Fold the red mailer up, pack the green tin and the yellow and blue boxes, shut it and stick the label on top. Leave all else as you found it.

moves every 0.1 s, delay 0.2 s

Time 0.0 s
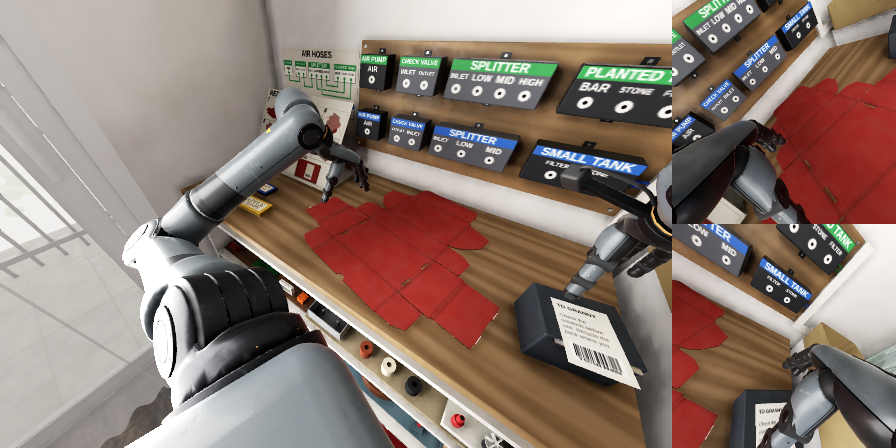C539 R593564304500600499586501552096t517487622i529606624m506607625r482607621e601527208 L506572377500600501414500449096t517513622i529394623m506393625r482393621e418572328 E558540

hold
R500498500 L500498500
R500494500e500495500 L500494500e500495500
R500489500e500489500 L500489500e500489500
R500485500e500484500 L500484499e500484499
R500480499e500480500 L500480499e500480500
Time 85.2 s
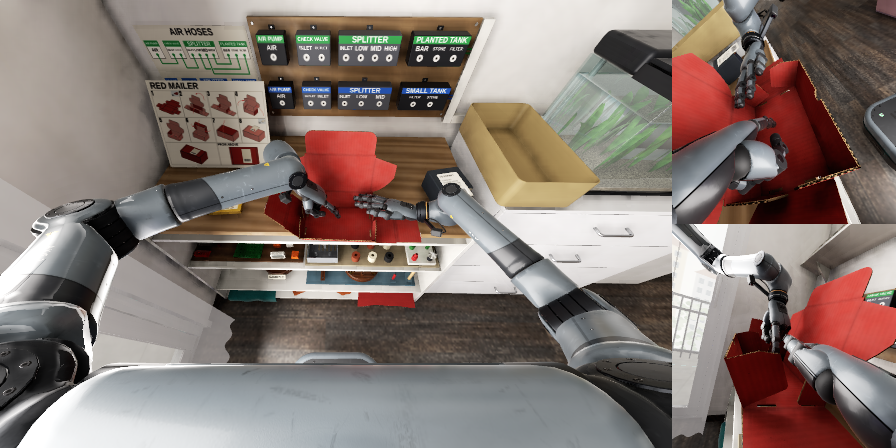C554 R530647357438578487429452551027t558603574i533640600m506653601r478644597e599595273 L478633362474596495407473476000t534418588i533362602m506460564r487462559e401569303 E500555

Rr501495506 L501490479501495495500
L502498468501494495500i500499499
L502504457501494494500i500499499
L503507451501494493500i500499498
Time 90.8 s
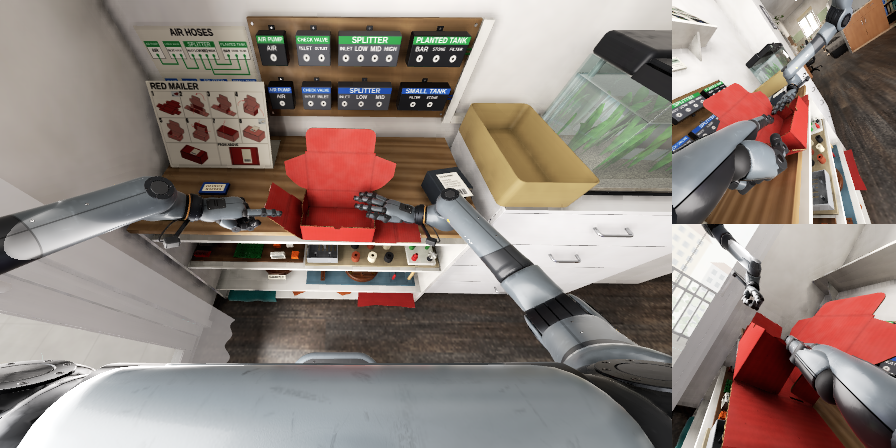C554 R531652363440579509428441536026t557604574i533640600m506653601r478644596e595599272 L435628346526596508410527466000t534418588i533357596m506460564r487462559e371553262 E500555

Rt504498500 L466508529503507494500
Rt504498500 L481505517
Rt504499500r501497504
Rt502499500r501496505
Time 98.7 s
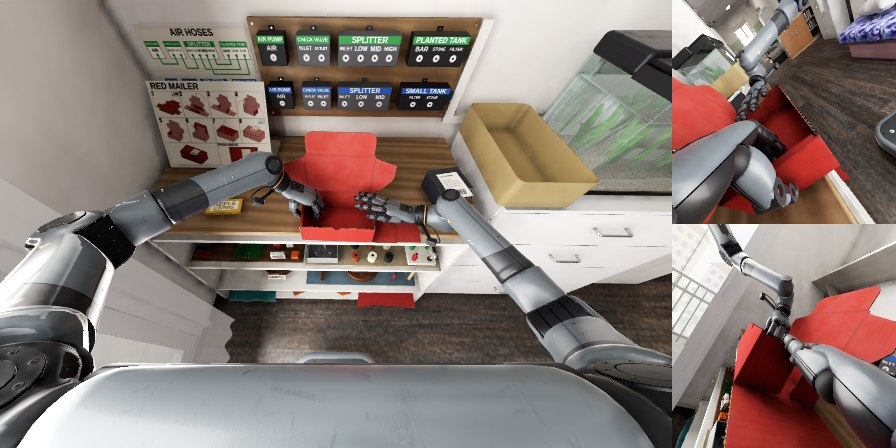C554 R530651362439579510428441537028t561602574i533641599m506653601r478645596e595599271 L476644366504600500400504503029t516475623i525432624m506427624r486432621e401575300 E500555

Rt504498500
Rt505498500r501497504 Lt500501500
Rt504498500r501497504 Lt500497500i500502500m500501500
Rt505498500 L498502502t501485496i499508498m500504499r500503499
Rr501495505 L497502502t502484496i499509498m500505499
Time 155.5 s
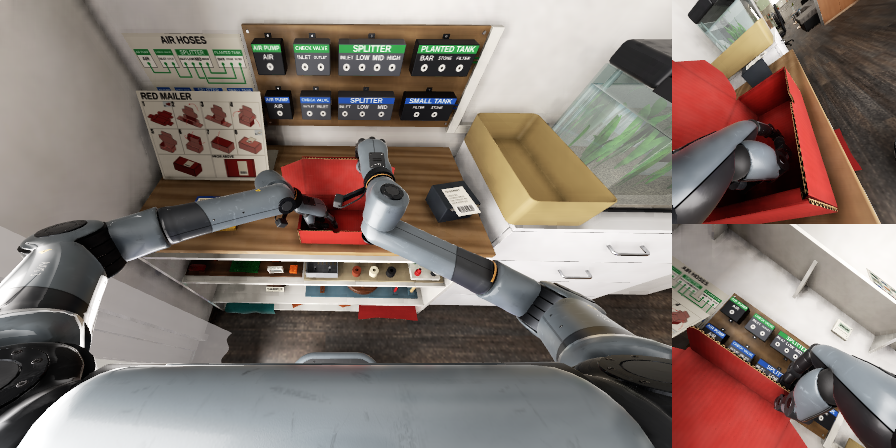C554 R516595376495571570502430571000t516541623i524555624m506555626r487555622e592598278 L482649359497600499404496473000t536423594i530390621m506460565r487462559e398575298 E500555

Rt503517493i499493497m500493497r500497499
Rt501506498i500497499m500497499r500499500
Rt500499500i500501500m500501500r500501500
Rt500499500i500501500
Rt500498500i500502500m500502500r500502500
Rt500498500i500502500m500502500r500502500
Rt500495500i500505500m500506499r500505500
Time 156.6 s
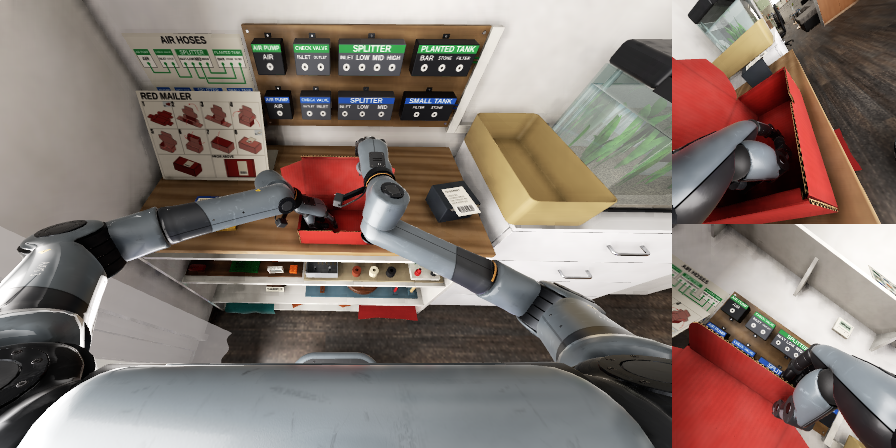C554 R516595376495571570502430571019t516530623i525566624m506566625r486566621e592598278 L482649359497600499404496473000t536423594i530390621m506460565r487462559e398575297 E500555

Rt501499500m500499500 Li499513504
R502502502
R518502502e515493492
R538501502e529487482
R548501501e533484475
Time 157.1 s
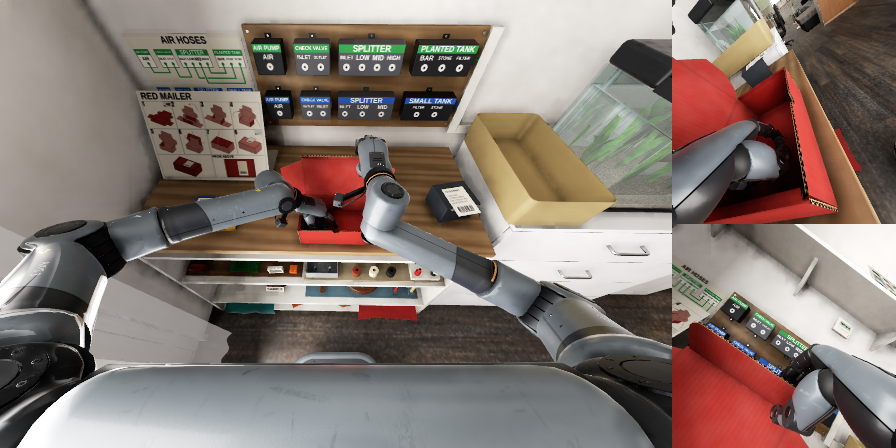C554 R517595376495571570502430571021t517528623i525566624m506566624r486567621e595597276 L482649359497600499404497473000t536423594i530390621m506460565r487462559e398575297 E500555

R547501501e530483474
R529501501
R509501502
R500502503
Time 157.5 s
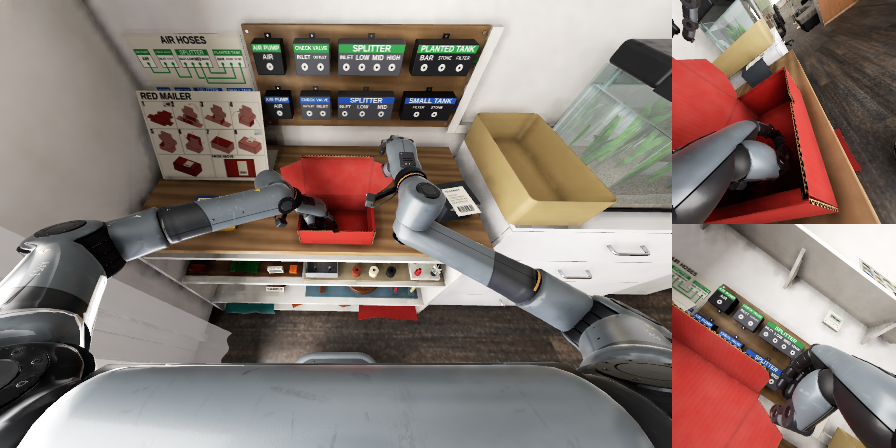C554 R536595375495571570502430571021t517528623i525566624m506566624r486567621e606590267 L482649359497600499404496473000t536423594i529391621m506460565r487462559e398575298 E500555

Li499512503
hold
Rt512505500i501511501m500504501
Rt536520494i503531500m500524505r499511502
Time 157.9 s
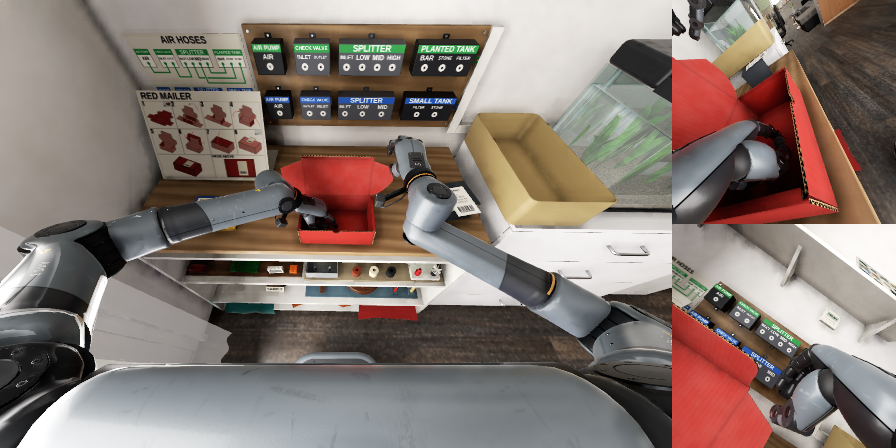C554 R537595375495571570502430571021t517528623i525566624m506566624r486567621e607590266 L482649359497600499404497473000t536423594i529390621m506460565r487462559e398575297 E500555

Rt549539480i506559486m500557498r497537500
Rt538553464i506558477m500571483r494563487 Li499512504
Rt505557457i504539477m500554478r494559478 Li499512504
Rt490539468i502517487m500527483
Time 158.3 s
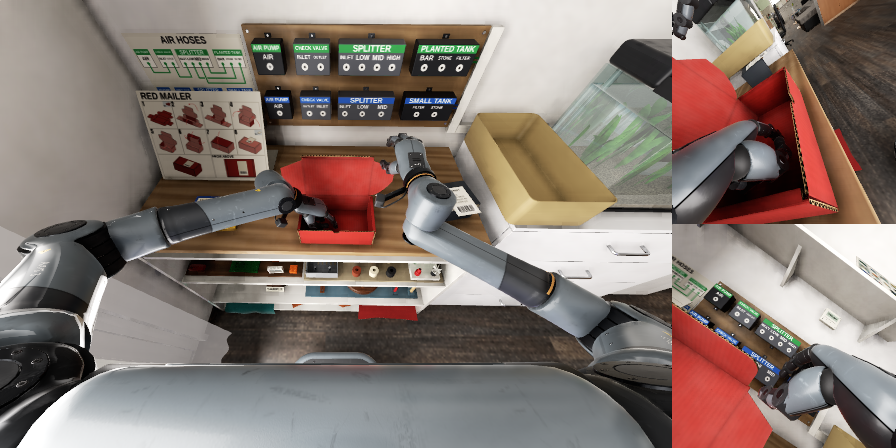C554 R537595375495571570502430571039t562553613i530611620m506607628r483591624e607590266 L482649359497600499404496473000t536423594i529391621m506460565r487462559e398575297 E500555

Rt488519486i501506495r499514489 Li499510503
Rt493504499i500499501m500495504r500503497
Rt496494509i499489510m500459518r502478514
Rt491486514i498484513m500409502r507426514
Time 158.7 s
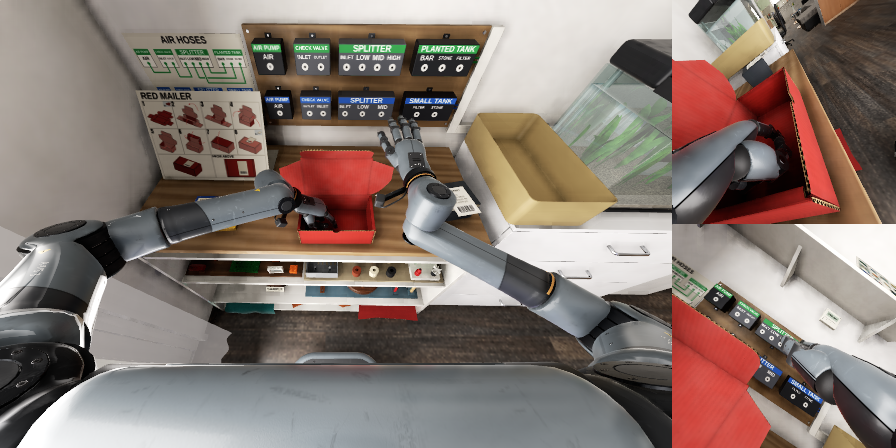C554 R537595375495571570502430571024t560601576i533638602m506646609r479640602e607591266 L482649359497600499404496472000t536423594i529391621m506460565r487462559e398575297 E500555

Rt483480516i498480513m500404457r508402477
Rt480483511m500440440r506426444
Rt485489506i499490505r501471445
Rt493494502i499493504
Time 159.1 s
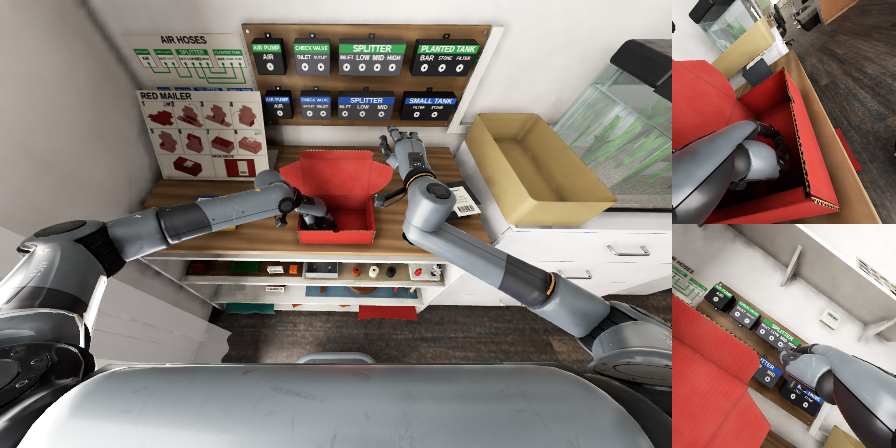C554 R537595375495571570502430571000t547586591i531619616m506544594r487549602e607591266 L482649359497600499404496472000t536423594i529391621m506460565r487462559e398575297 E500555

Rt497497500m500500495 Li499510502
Rt499499499m500500498r500500498
R501502503499500499500t499499501i500499500
R502505504497500498500t500500501
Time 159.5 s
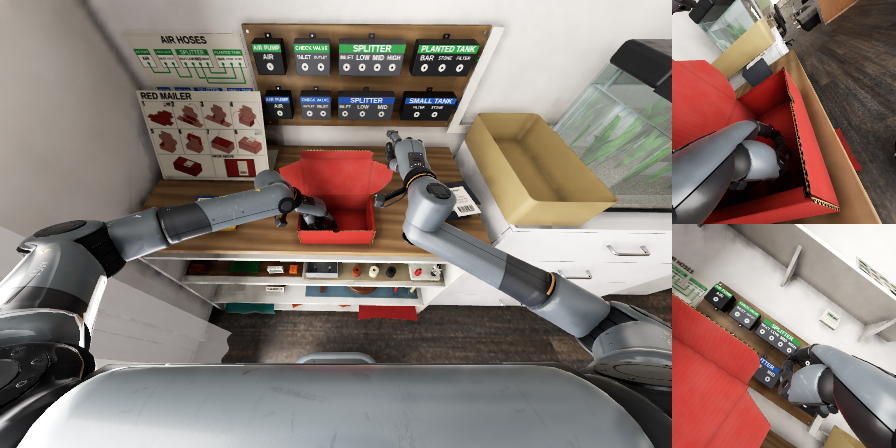C554 R537595375495571570502430571000t536577594i530611621m506540565r487538560e607591266 L482649359497600499404496472000t536423594i529390621m506460565r487462559e398575297 E500555

R505509506495500497500
R507514508493499495500e501498502
R510519509491498493500t500500499e500498502 Li499510504
R512522510489498492500e501496504
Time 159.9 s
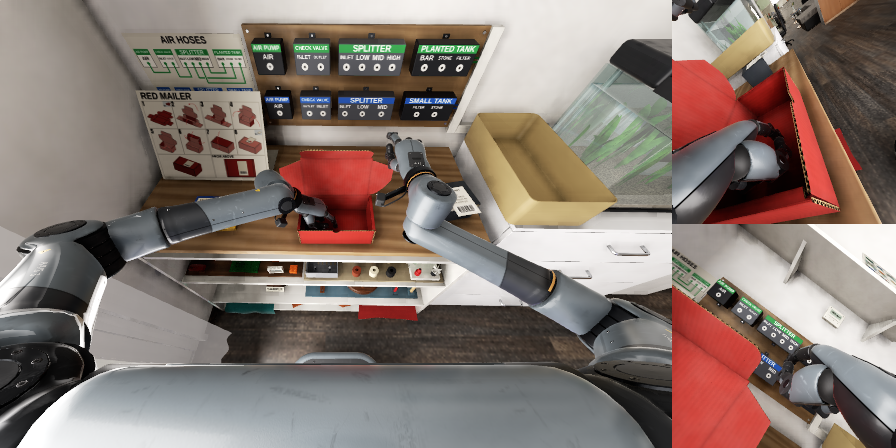C554 R539598377498576565498435576000t535577595i530610620m506540565r487538559e607589268 L482649359497600499404496472000t536423594i530390620m506460565r487462559e398575297 E500555

R514524511488497491500e502494506
R515527511486495490500e502493507
R517528510484494490500e502493507
R518528509484492491500e503491508 Li499511503
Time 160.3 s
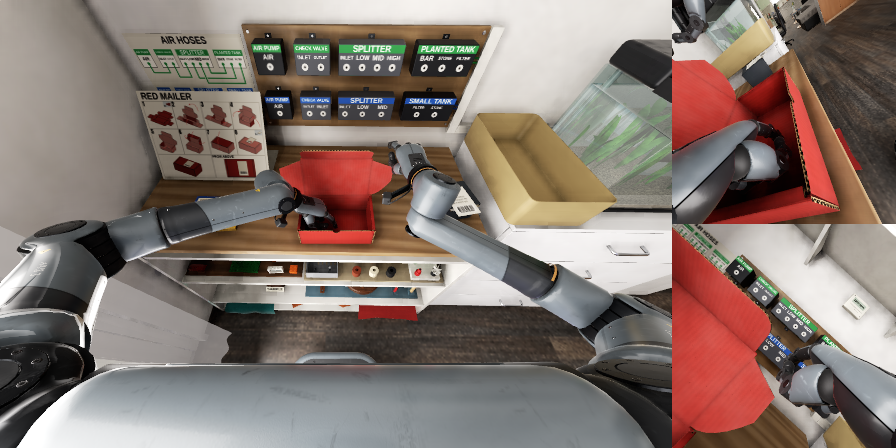C554 R544608379505585553488448585000t535577594i530610620m506540565r487538559e608587270 L482649359497600499404496472000t536423594i530390621m506460565r487462559e398575297 E500555

R517528507483490492500e503490508
R517528505483489492500t500498503e502489509
R515525504484487494500e502490508
R513520502485486496500e503488509 Li499510503
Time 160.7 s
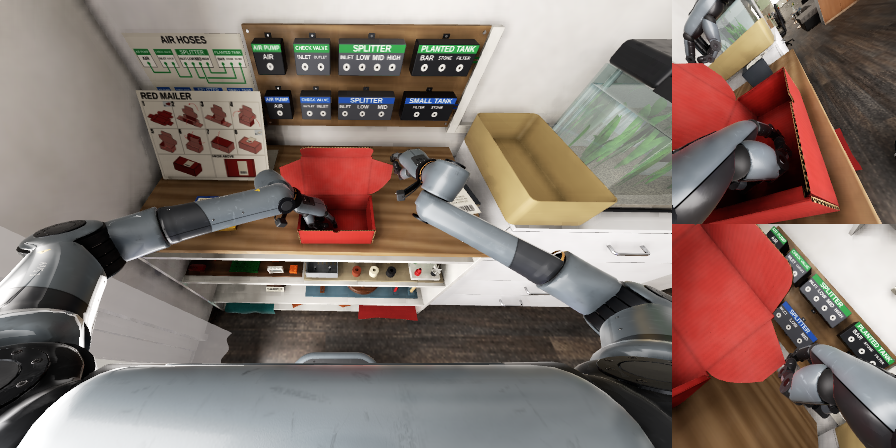C554 R552620381511594531471473592000t535578592i530610620m506540565r487538559e609583273 L482649359497600499404496472000t536423594i529391621m506460565r487462559e398575297 E500555

R511516500487485498500e503488508
R509512500489484500500e502488508
R506508500491483502500e502488508 Li499510503
R503505500493484504500
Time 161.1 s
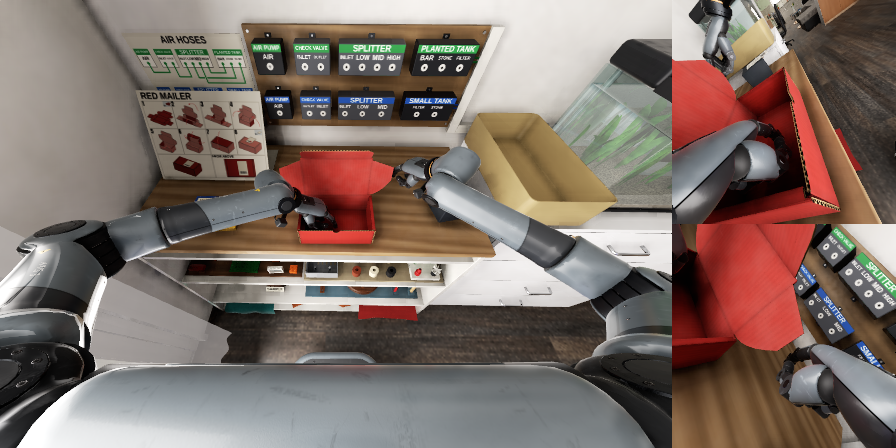C554 R557628380511598514450493586000t535577594i530610620m506540565r487538559e610578277 L482649359497600499404496472000t536423594i529391621m506460565r487462559e398575297 E500555

R501500501495485506500 Li499509503
R499496502497485507500e502488506
R498494502499486508500e502489505
R497492503501489508500e502490503
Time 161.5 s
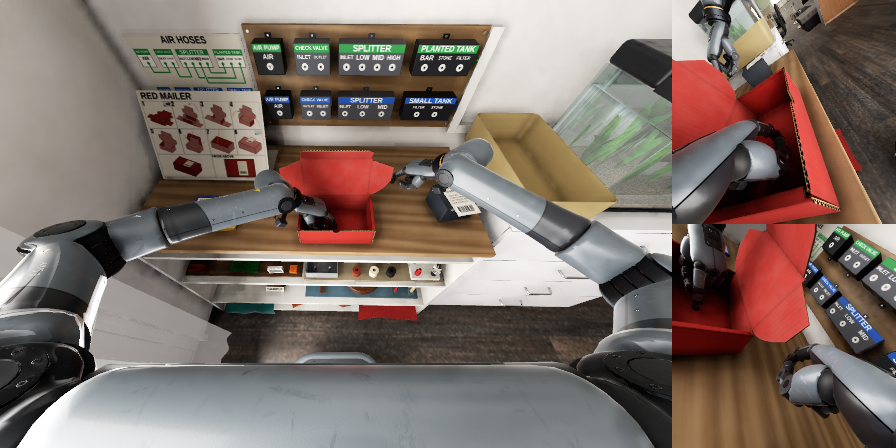C554 R558629380502600507431496572000t535577594i530610620m506540565r487538559e611573280 L482649359497600499404496472000t536423594i529390621m506460565r487462559e398575297 E500555

R496490504502490508500e501491504
R496489504503491508500e501492504
R496490504503493507500e501494502
R497491504503495505500e500495503
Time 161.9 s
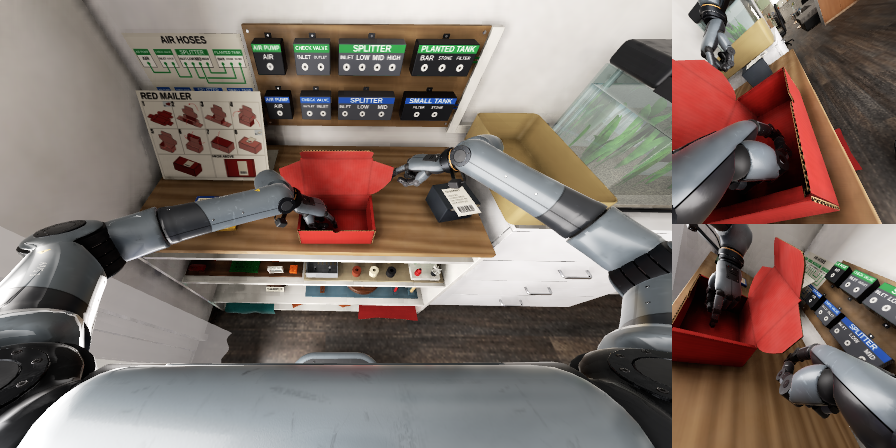C554 R556624381489599509420486559000t535577594i530610620m506540565r487538559e611569282 L482649359497600499404496472000t536423594i530390621m506460565r487462559e398575297 E500555

R498493504502496504500e500496502
R499496503501498503500e500498501
R499499503501499502500e500499500
hold
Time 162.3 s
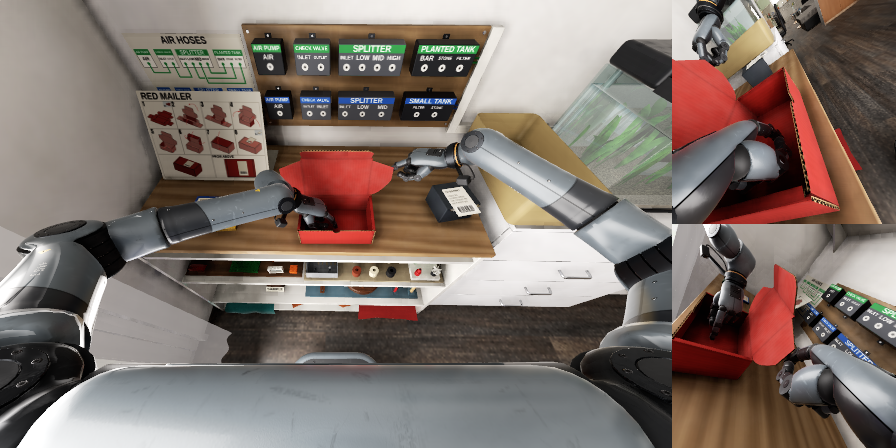C554 R554620382481597513418477552000t535577594i530610620m506540565r487538559e612567282 L482649359497600499404496472000t536423594i530390621m506460565r487462559e398575297 E500555

hold
R492514500499499500500
R486524497499498500500
R493518488
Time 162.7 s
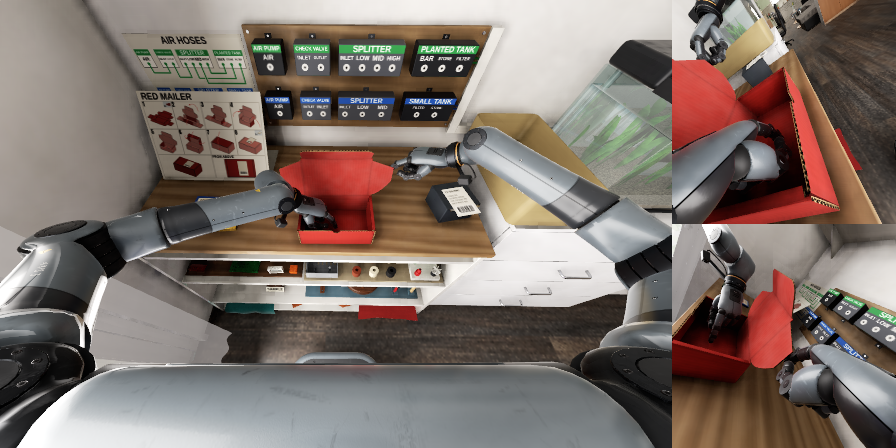C554 R554620382480597514418475551000t535577594i530610620m506540565r487538559e611568283 L482649359496600499404496472000t536423594i530390621m506460565r487462559e398575297 E500555

R502505479500500501500
R501502473500501502500
R497501472501503502500
R490501473502506503500
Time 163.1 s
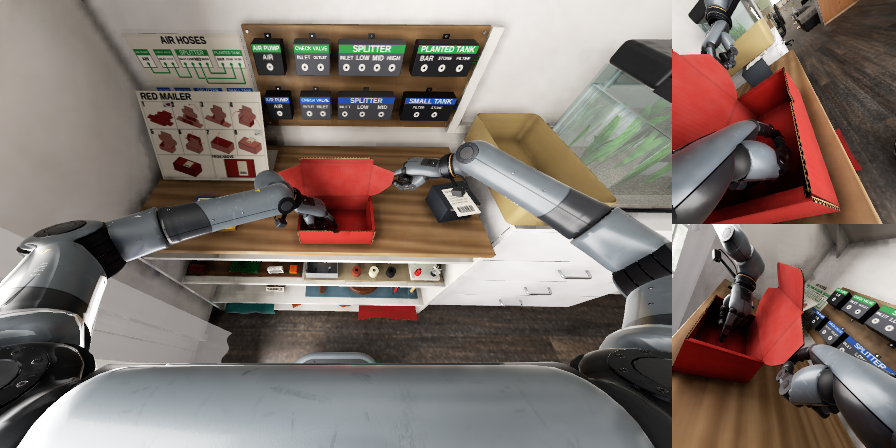C554 R551626375478597513417475551000t535577595i530610620m506540565r487538559e614569276 L482649359497600499404497473000t536423594i529390621m506460565r487462559e398575297 E500555

R483502475502509503500e513485480
R478502481502511503500e509487487
R475500487502511503500i500501500e502508488
R471499491502511503500e495534484
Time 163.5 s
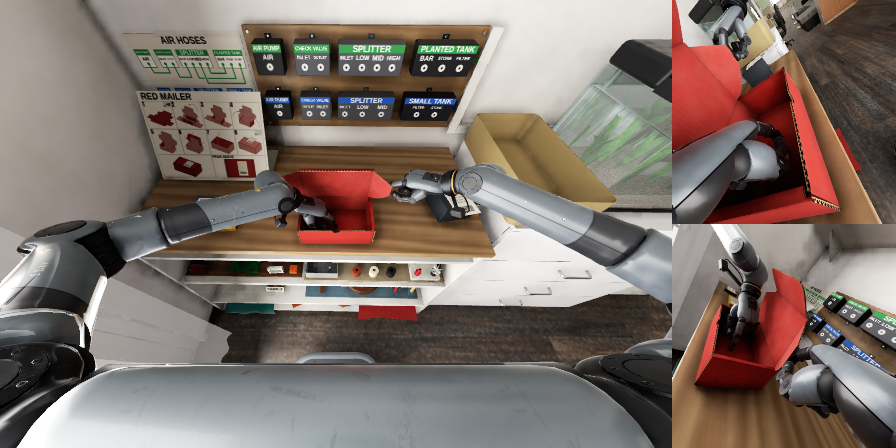C554 R546626363477596518425471559000t535577595i529609621m506540565r487538559e620563268 L482649359497600499404496473000t536423594i529390621m506460565r487462559e398575297 E500555

R468499497503513503500i500503499e484555484
R468500504503515503500i500504499e472565486
R471502512504515503500i501505498e464562492 Li499509503
R474505518504515502500
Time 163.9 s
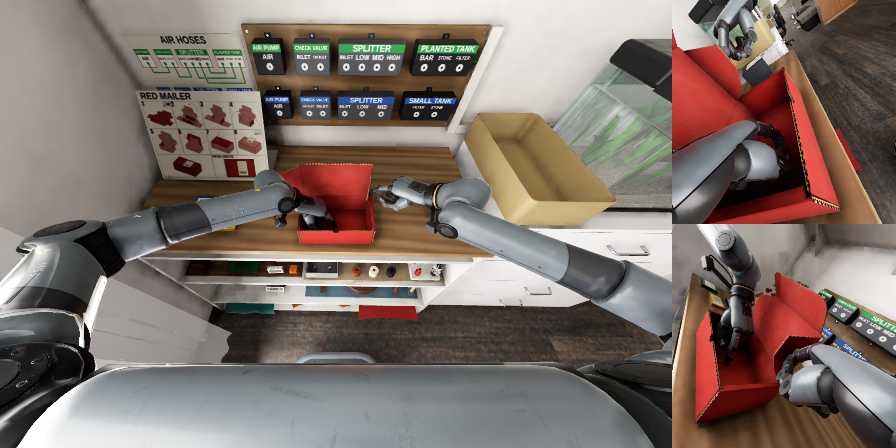C554 R534625360477594526439466571000t535577595i529607622m506540565r487538559e613583261 L482649359497600499404496472000t536423594i529390621m506460565r487462559e398575297 E500555

R479508522503513501500i501504498
R484509521502510501500i500504498
R491507513501506500500
hold
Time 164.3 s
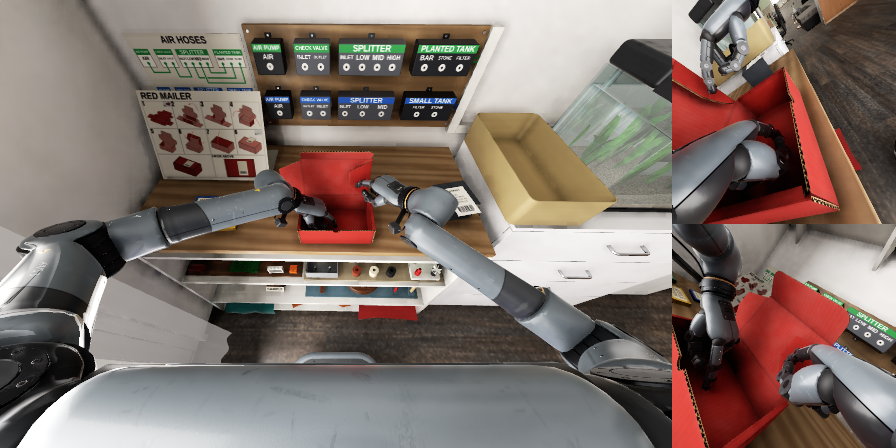C554 R524626368480592534455460580000t535577595i530610621m506540565r487538559e598602262 L482649359496600499404496472000t536423594i530390621m506460565r487462559e398575297 E500555

Ri500503499
hold
hold
hold
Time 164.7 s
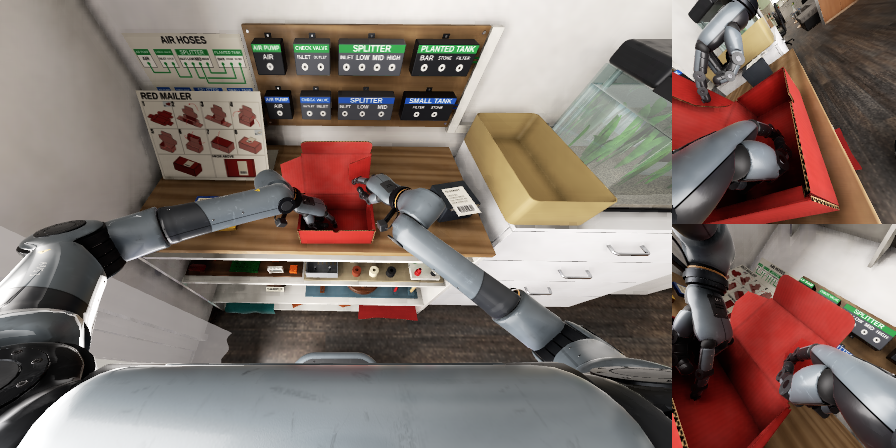C554 R523627369481591536458459581000t535577595i530610620m506540565r487538559e596603262 L482649359496600499404496472000t536423594i530390621m506460565r487462559e398575297 E500555

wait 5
R502502501
R505499493
R510497486
R514497483i500502500
R516499483
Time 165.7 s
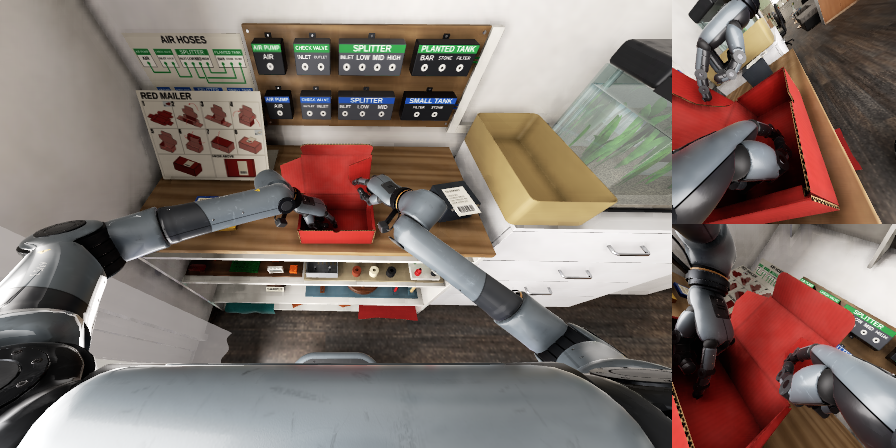C554 R524626366481591536458459581000t535577595i530611620m506540565r487538559e598602258 L482649359497600499404496472000t536423594i530390621m506460565r487462559e398575297 E500555

R518501486
R520503490
R522504494i500499500
R520505497 Li499510503
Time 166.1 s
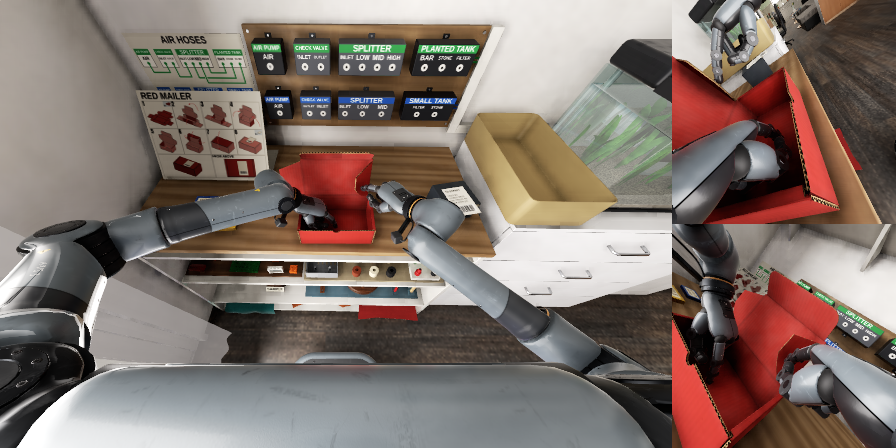C554 R531625358482591536458460581000t535577595i530613620m506540565r487538559e604599250 L482649359497600499404496472000t536423594i530390621m506460565r487462559e398575297 E500555

R512504500i500498500
R504502502
hold
R500501502
